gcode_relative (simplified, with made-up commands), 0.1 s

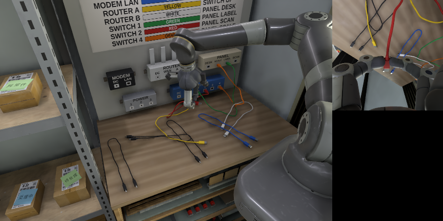R 564 -70 199, -5 -17 -98, 56 -82 12, 7, tips 0 -17 157, 30 126 156, 0 13 159, -30 126 156. Base. Camera 2 438 711, 68 -44 -59, -56 -82 -4

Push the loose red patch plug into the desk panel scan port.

G91 G1 X1.6 Y-18.0 Z6.1 A0.0 B0.0 C7.2 S0.0
